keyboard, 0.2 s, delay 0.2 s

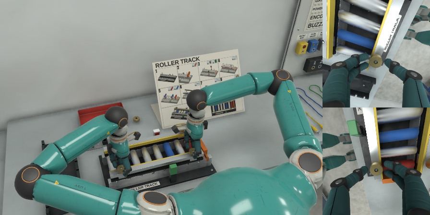R 123 891 871, 0 100 0, -24 0 97, 36, tips 0 -27 145, 12 25 146, -12 26 147. L -137 892 785, -1 100 1, 56 1 -83, 36, tips 0 27 145, 12 -25 146, -12 -25 146. Base. Camera 1003, 0 62 78, 100 0 0

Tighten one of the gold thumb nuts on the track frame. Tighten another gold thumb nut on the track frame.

R> q24 L> f1 q24 index 0 -1 0
